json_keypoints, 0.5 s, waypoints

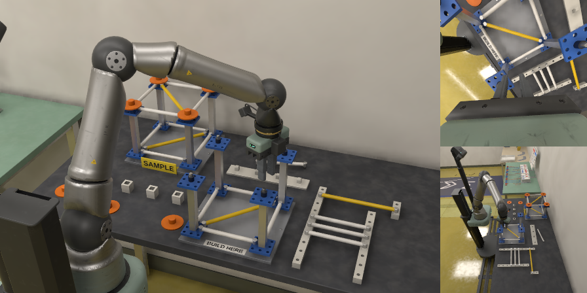R 368 -330 236, 0 1 -100, 91 -42 -1, 24. Base. Camera -714 -633 1032, 78 31 -54, 36 -93 -2
{"arm": {"points": [368.4, -330.4, 355.6, 347.7, -320.4, 235.7, 387.9, -338.9, 235.4]}, "base": [0.0, 0.0, 0.000]}

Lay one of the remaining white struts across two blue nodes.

{"arm": {"points": [410.0, -492.2, 270.4, 388.2, -491.0, 150.3, 432.2, -494.1, 150.4]}}
